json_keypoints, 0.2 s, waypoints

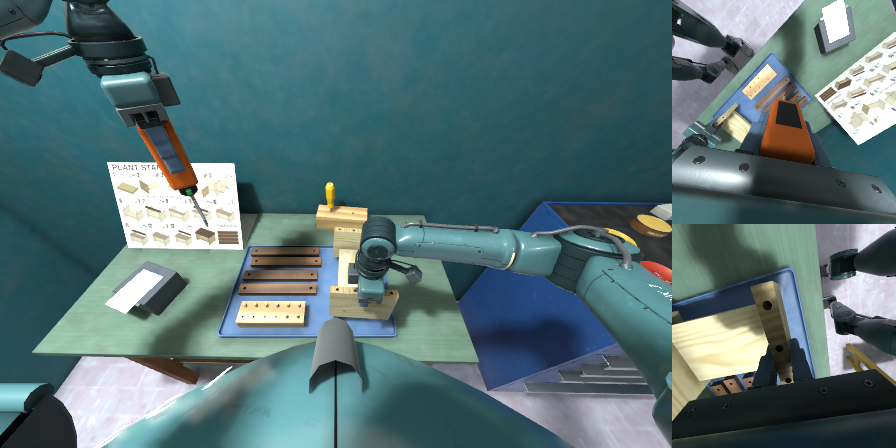R 369 -67 135, -3 4 -100, -100 4 3, 18. L 447 267 460, 0 1 -100, 83 56 0, 42. Base. Head 0 45. Camera 111 0 644, 71 0 -71, 0 -100 0
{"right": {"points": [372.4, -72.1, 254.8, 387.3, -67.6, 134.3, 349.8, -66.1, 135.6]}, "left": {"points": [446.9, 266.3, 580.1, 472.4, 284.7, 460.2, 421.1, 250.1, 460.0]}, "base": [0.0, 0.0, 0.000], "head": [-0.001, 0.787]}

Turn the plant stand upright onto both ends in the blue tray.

{"right": {"points": [364.7, -69.4, 246.0, 376.1, -68.5, 126.1, 355.9, -68.4, 125.9]}, "left": {"points": [446.5, 266.0, 580.9, 467.9, 281.6, 461.0, 425.0, 252.6, 460.8]}, "base": [0.0, 0.1, 0.000]}
